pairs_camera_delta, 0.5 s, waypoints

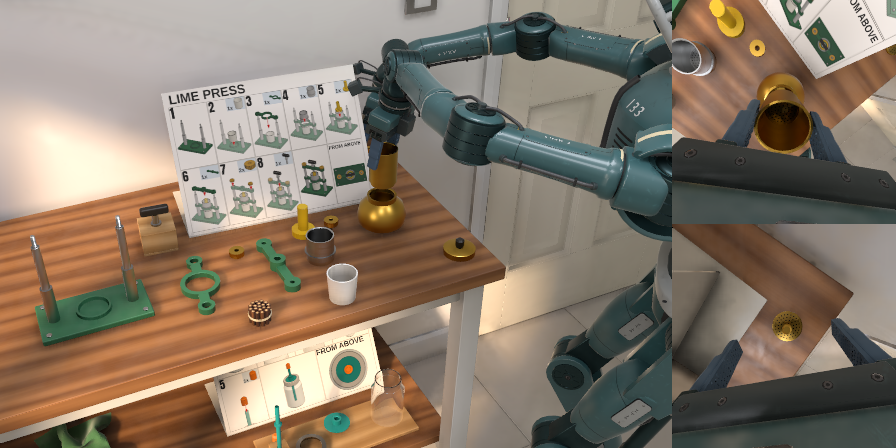R 82 -215 1951, -24 74 63, 36 -54 76, 110. L 93 -138 1683, -16 75 64, 55 -47 69, 58. Base. Camera 993, -1 -83 -56

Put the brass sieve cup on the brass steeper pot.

R: position x=+0 y=+0 z=+0 | L: position x=-1 y=+16 z=+12 grip=-10 | base forward=+0 left=+0 turn_left=+0.0
